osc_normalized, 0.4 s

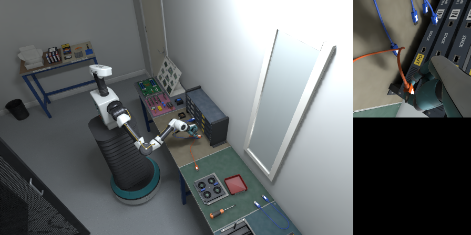R 499 -498 132, 40 -61 -69, 60 74 -30, 7, tips 15 32 124, 15 62 126, 7 45 63, -10 43 56, -22 42 51. Base. Camera -241 -1477 1564, 36 62 -70, 83 -55 -6

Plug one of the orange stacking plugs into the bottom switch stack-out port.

[0.079, 0.492, -0.096, 0.235, 0.007, 0.542, 0.99, 0.000, 0.000, 0.000, 0.000, 0.000, 0.000, 0.000, 0.000, 0.000, 0.000, 0.000, 0.000, 0.000, 0.000, 0.000, 0.000, 0.000, 0.000]
